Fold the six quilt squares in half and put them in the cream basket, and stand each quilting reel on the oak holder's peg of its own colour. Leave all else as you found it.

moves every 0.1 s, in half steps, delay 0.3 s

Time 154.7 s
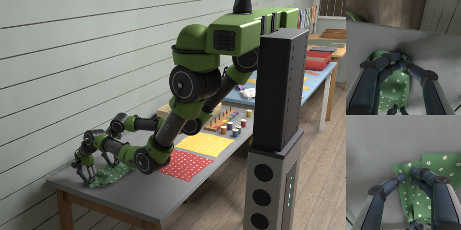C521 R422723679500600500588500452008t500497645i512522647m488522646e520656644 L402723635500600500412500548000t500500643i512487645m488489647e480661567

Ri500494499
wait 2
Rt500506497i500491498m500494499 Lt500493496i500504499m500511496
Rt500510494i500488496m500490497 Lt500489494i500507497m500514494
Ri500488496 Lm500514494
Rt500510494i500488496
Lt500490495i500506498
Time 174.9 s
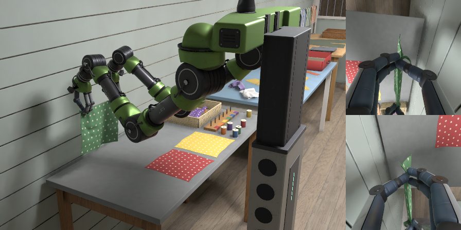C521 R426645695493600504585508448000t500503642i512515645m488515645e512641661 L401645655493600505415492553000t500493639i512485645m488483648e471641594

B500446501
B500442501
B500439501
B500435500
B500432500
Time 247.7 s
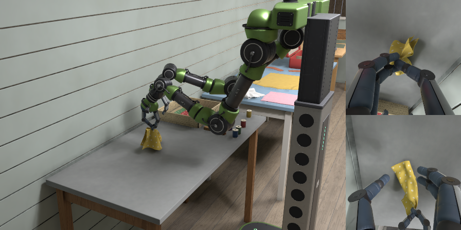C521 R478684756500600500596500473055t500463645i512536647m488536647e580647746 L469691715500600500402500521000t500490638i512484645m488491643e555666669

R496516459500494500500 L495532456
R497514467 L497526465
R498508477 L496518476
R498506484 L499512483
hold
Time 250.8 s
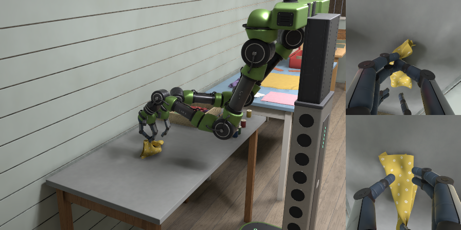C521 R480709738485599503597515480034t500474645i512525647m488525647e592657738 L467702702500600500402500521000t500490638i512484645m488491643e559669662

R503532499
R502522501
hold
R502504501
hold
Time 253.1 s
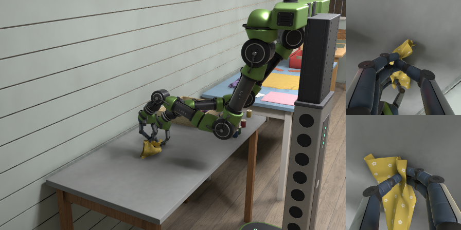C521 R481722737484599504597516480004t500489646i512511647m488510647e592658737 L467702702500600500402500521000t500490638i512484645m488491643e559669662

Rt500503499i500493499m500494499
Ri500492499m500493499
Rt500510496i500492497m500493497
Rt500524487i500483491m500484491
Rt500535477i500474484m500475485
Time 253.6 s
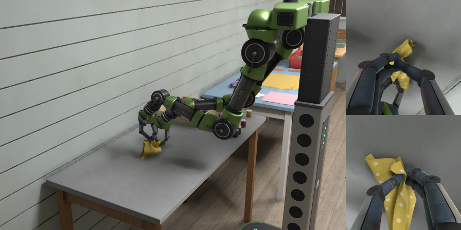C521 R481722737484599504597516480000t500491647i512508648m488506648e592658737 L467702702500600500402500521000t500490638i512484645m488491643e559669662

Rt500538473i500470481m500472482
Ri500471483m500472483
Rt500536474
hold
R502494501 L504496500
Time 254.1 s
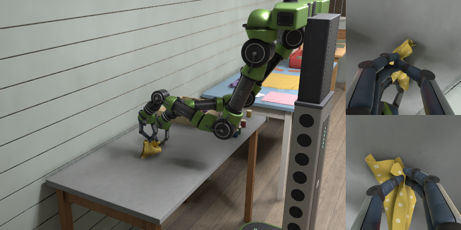C521 R481722737484599504597516480000t500493646i512507647m488505647e592657737 L467702702500600500402500521000t500490638i512484645m488491643e559669662

R503486502498500499500 L503492502
R504474505499500497500 L505486503
R506464509 L503482502
R506458509499500497500 L503478502
R508456510498502496500 L503478502
R506454509499502494500 L503478502
R506454509499502494500 L504478500
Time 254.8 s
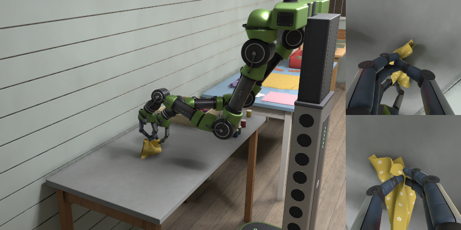C521 R481718737486599503597515480000t500493646i512507647m488505647e592658738 L467700703500600500402500521000t500490638i512484645m488491643e559669662

R505454508500502496500 L504478500
R505454508500502496500 L504478500500502500500
R505454508499502497500 L503478502
R503454507498504496500 L502476501501502503500
R503454507498504496500 L502476501
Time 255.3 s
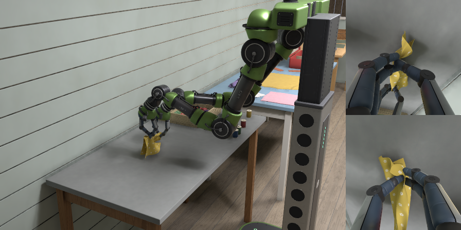C521 R482709739489599503597512478000t500493646i512507647m488505647e592658738 L467696703500600500402500521000t500490638i512484645m488491643e558669663

R503452507499504497500 L503478502501502503500
R503454507499504497500 L503478502
R503454507499504497500 L503478502
R503454507499504497500 L504476500
R501454506499504497500 L504478500501502503500
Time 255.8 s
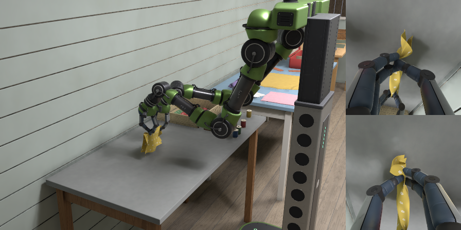C521 R482700740491600502597509476000t500493646i512507647m488505647e591656739 L467691703498600500402498522000t500490638i512484645m488491643e557668663

R502454504499504497500 L504478500
R502454504500504496500 L503478502
R502456504499504497500 L503480502
R502462504499504497500 L503482502500502500500
R502472504 L504486500
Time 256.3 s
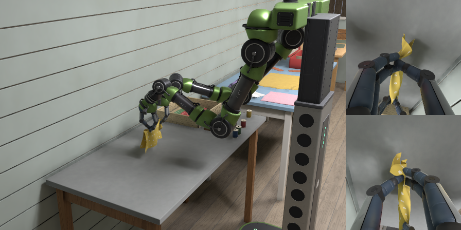C521 R482691741493600502596507473000t500493646i512507647m488505647e588654739 L468687703497600501403497523000t500490638i512484645m488491643e557668664

R503480502 L503488499
R502486501 L503492499
hold
hold
hold
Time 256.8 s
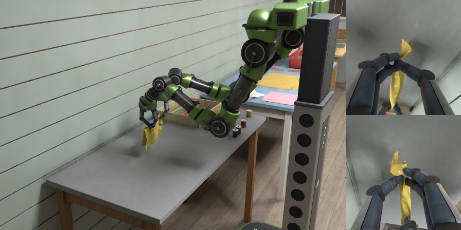C521 R482685742495600502596506471000t500493646i512506647m488505647e586653739 L468684703497600501403497524000t500490638i512484645m488491643e556668664

hold
L502498501501500503500
hold
hold
hold
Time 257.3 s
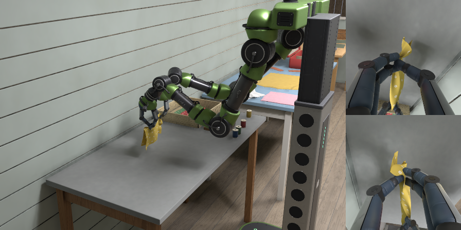C521 R482684742495600502596505471000t500493646i512507647m488505647e585652739 L468684703497600501403497524000t500490638i512484645m488491643e555667664

hold
hold
hold
hold
hold
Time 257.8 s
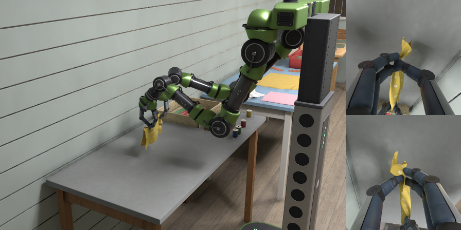C521 R482684742495600502596505471000t500493646i512507647m488505647e585652739 L467684704496600501403496524000t500490638i512484645m488491643e556668664

hold
hold
R503494514500502500500 L503494514500502500500
R504490531500504500500 L501490532499504502500
R504484553499508502500 L500484555501506503500
R505480565501510503500 L498480570501508503500
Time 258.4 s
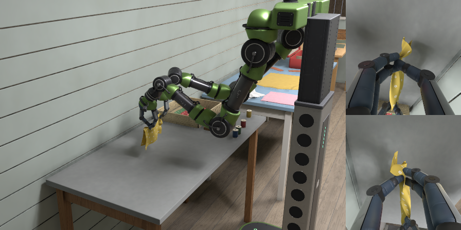C521 R482684742495600502596505471000t500493646i512507647m488505647e585652739 L467684704496600501403496524000t500490638i512484645m488491643e556668664

R504478574501510503500i500472483 L497476579502510504500
R505478577501510503500 L498476580502510504500
R504478579501510503500 L497476582501510506500
R505480577501510503500 L499478583501508506500
R505480577503510502500 L496480583501508506500
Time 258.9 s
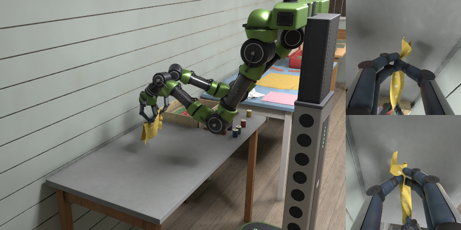C521 R482681753494600502594506466000t500494646i512506647m488505647e585652743 L466681716495600502404495529000t500490638i512484645m488491643e553665669

R507480578503510502500 L497480582502510504500
R507482578502510504500 L497482582502512504500
R507482578502510504500 L497482582502512504500
R507484578502510504500 L496484583502514504500
R507484578502510504500 L497484582502514504500
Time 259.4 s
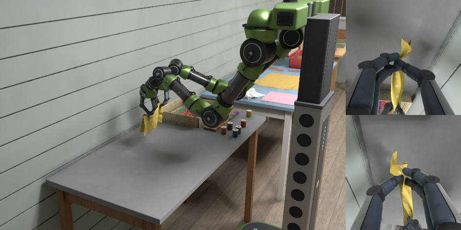C521 R482677770493600504591508460000t500494646i512506647m488505647e584651749 L465677733492600503407492535000t500490638i512484645m488491643e549661677

R508484579502510504500 L496484583502514504500
R507484578502510504500 L496484583502514504500
R508484579502510504500 L496486583502514504500
R508486576502510504500 L498486580502514504500
R509488568501508503500 L498488570502512504500
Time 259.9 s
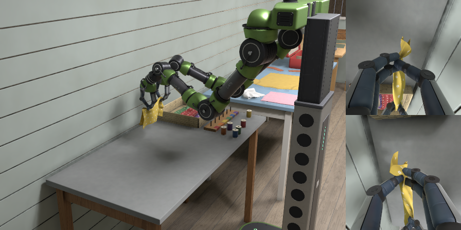C521 R483674786490599505588511453000t500494646i512506647m488505647e584650755 L464674750490599505411489544000t500490638i512484645m488491643e545655686

R509490556501508503500 L498490558502510504500
R507492540 L499492542503508502500
R504494527502504501500 L499494528
R503496514 L501496513502504501500
Rt500535475
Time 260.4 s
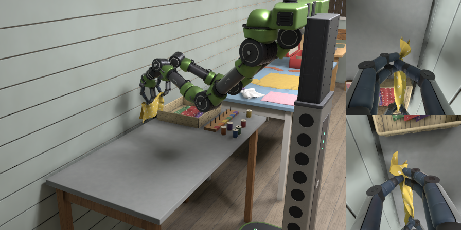C521 R484672801488599507584513448000t500494646i512506647m488505647e584648762 L463672765489599506415487551000t500490638i512484645m488491643e542649694

L503498499
hold
L501498498
hold
hold
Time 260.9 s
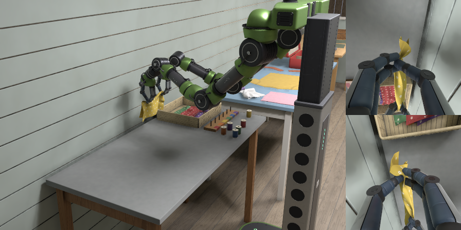C521 R484672803488599507584514447000t500494646i512506647m488505647e583647763 L463671768488599508416486553000t500490638i512484645m488491643e541647696

hold
hold
hold
hold
hold
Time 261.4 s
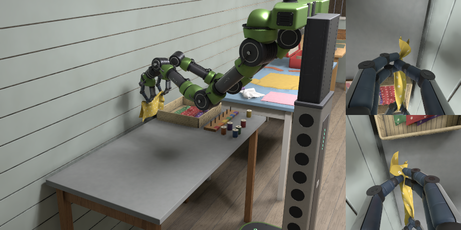C521 R484672803488599508584514447000t500494646i512506647m488505647e583647763 L462671768488599508416486553000t500490638i512484645m488491643e541647696

hold
B500499500
B500493500
B500483500
B500471500
B500460500
B500451499
B501443499
B501438500
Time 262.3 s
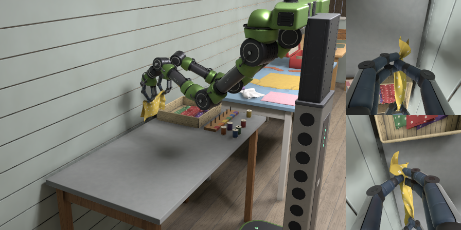C521 R487672807489599508584514447000t500494646i512506647m488505647e587647768 L465671772489599508416486553000t500490638i512484645m488491643e544647701

B501434500
B500432500
B500431499
B500433500
B501436499
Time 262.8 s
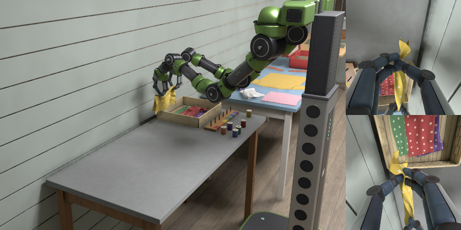C521 R503672833488599508584514447000t500494646i512506647m488505647e602647793 L481671799488599508416486553000t500490638i512484645m488491643e560647726

B501442500
B501449499
B500459500
B500469500
B500480500
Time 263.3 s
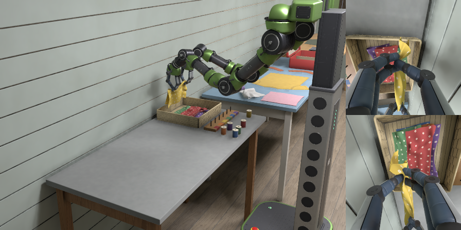C521 R521672863488599507584514447000t500494646i512506647m488505647e620647822 L499671828488599507416486553000t500490638i512484645m488491643e577647755

B500490500
hold
hold
hold
hold
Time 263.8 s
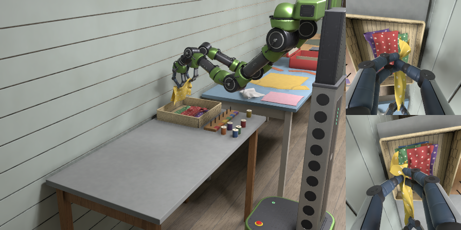C521 R529672875488599507584514447000t500494646i512506647m488505647e627647834 L507671840488599507416486553000t500490638i512484645m488491643e585647767

hold
hold
hold
hold
hold
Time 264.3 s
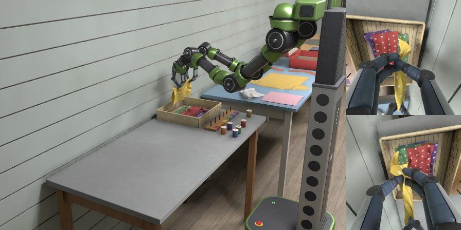C521 R529672874488599508584514447000t500494646i512506647m488505647e627647834 L507671840488599508416486553000t500490638i512484645m488491643e585647767

hold
hold
hold
hold
hold
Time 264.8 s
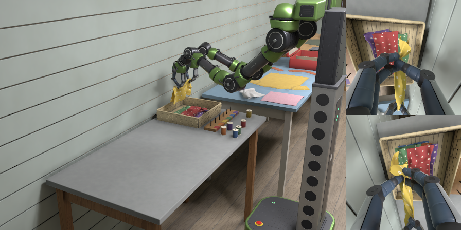C521 R529672874488599508584514447000t500494646i512506647m488505647e628647834 L507671840488599508416486553000t500490638i512484645m488491643e585647767

hold
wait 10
R497504505 L496502507
R491510513502500501500 L490508515
R482520524 L481516526501500503500
R478526531502500504500 L478524531
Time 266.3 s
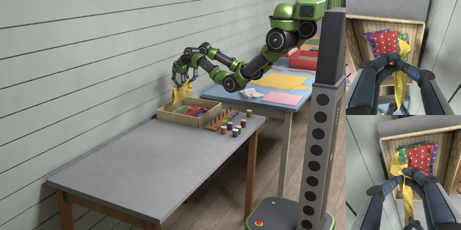C521 R529672874488599508584514447000t500494646i512506647m488505647e628647834 L507671840488599508416486553000t500490638i512484645m488491643e585647767

R477532533 L477530533502498504500
R479534529 L479534529502498504500
R481538521502498504500 L483536522
R485540516 L486536515502500504500
R488542511502500504500 L490540508504500505500
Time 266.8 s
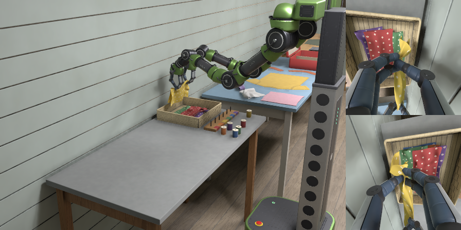C521 R524677880487599508584515447000t500494646i512506647m488505647e626645836 L502676845487599508416485553000t500490638i512484645m488491643e583643770

R491542506501500506500 L492544502504500505500
R494548501503500507500 L494548498505500508500
R498550499 L499546494505500508500
R500548496504500505500 L506540483505500508500
R503542492505500508500 L514532471505500508500
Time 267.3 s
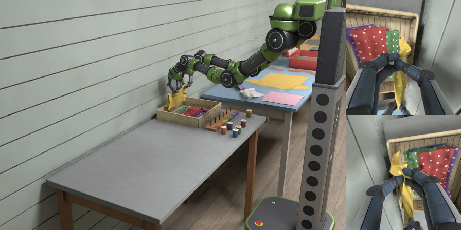C521 R521686883485598509584518448000t500494646i512506647m488505647e625643837 L499685848485598509416482552000t500490638i512484645m488491643e582641771

R511534479506500509500 L519526463506500509500
R519528467506500509500 L524526459506500509500
R526522460506500509500 L528526461505500510500
R530522460507500512500 L530528465507500512500
R536522463507500512500 L532530468507500512500
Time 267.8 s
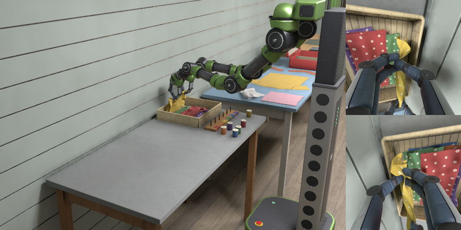C521 R521695881480597512583523449000t500494646i512506647m488505647e627646836 L501692844479597513418475551000t500490638i512484645m488491643e586648766

R538522467507500512500 L536530471507500512500
R539520468507500512500 L536530473505500510500
R541522469507500512500 L536530473505500510500
R540522471507500512500 L535530475506500509500
R541524474507502512500 L537528476506502509500
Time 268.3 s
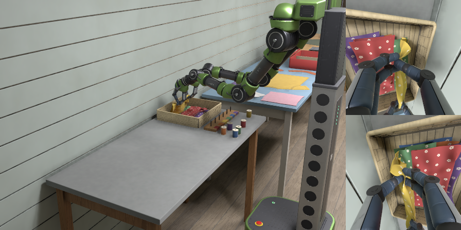C521 R527700874473595517581531450000t500494646i512506647m488505647e638657830 L507699838472594517420467550000t500490638i512484645m488491643e595658757

R541524474507500512500 L537528476506500509500
R541526474508500510500 L539528477505500510500
R541526474508500510500 L537528476505500510500
R540528476506500509500 L539530477506500509500
R541528477506500509500 L537530476506500509500
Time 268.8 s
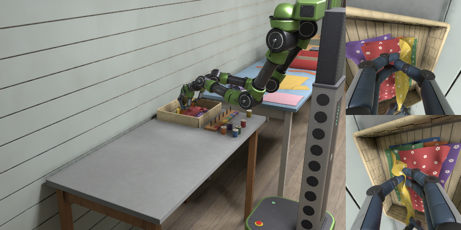C521 R535705868466591521578540452000t500494646i512506647m488505647e650665824 L514705833466591521422459548000t500490638i512484645m488491643e604665749

R539528477505500508500 L537528476506500509500
R533522478505500508500 L533524478505500508500
R528518482503500507500 L528520482
R520514487 L520514487502500504500
R515510491502500504500 L514510490
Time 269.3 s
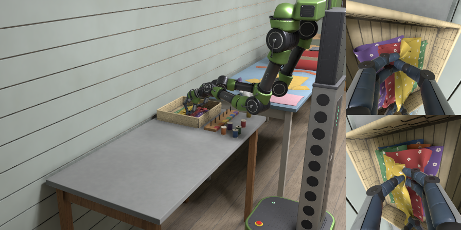C521 R543711864460588525575547454000t500494646i512506647m488505647e661670820 L521711829460588525425452546000t500490638i512484645m488491643e612670741

hold
hold
hold
hold
hold
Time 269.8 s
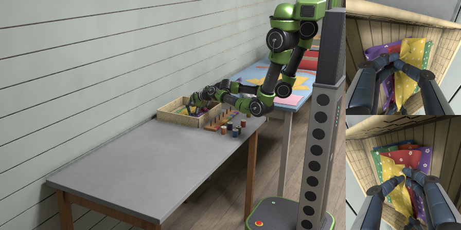C521 R546713862457586527573550455000t500494646i512506647m488505647e667671818 L524713827458587526426450546000t500490638i512484645m488491643e616672737

hold
R501500498 L499500497
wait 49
Rt500533477i500475485m500475485 Lt500484488i500522490m500515493
Rt500515489i500490493m500491493 L502498497t500502499i500510496m500503498
Rt500489498i500513499m500514499 Lt500527506i500494500m500487502
Rt500475500i500524500m500525500 Lt500539507i500486501m500479503
Rt500472501i500526501m500527501 Lt500537506i500483502m500477503
Rt500481501i500517501m500517501 Lt500521502m500486502
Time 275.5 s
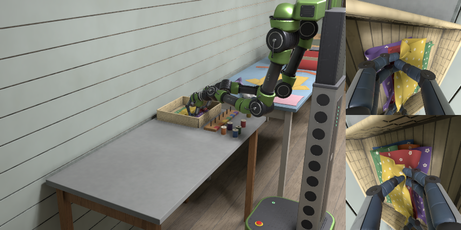C521 R546714861457586527573550455000t500494645i512507646m488506646e667671818 L524714826458587526426450546000t500493638i512485645m488491643e616672737

Rt500494500i500506500m500506500 Li500495501m500495501
hold
hold
L500496500
hold
R503496499 L501494498
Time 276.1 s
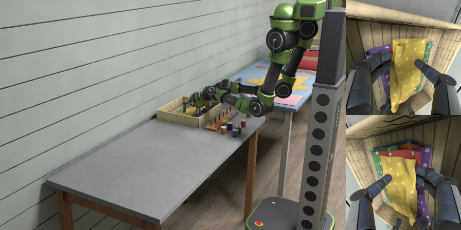C521 R546714861457586527573550454045t500468645i512531646m488531647e667671818 L524714826458587526426450546045t500532645i512469647m488469647e616672737

R503494499 L503494499
R503492499 L503492499
R501492498 L503492499
R501492498 L501492498
R501490498 L501492498
R501490498 L501490498
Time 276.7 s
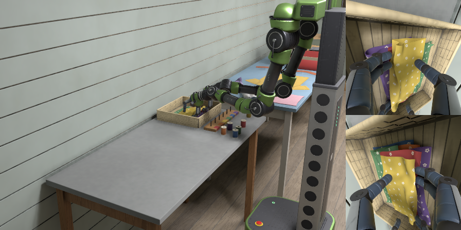C521 R546713861457586527573550454045t500468645i512531646m488531647e667672818 L524713826458587526426450546045t500532645i512469647m488469647e616672737

R501488498 L501488498
R503486499 L503486499
R503482499498500499500 L500484500
R502476501496500495500 L500476500498500496500
R500468500494500491500 L500468500495500492500
